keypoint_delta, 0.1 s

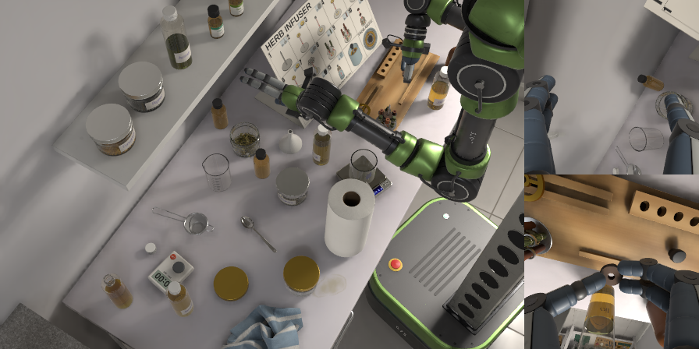R 354 1502 1176, 0 100 -2, 19 2 98, 13, tips 0 -15 128, 12 15 131, -12 15 130. L -53 1283 970, -73 36 58, 50 86 10, 126, tips 0 75 145, 12 -74 147, -12 -74 147. Base. Camera 1588, -4 87 49, 100 5 0

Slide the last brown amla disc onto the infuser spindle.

R469481441503499508496499484t500508496i500492496m500493496 L500500500 B500500500
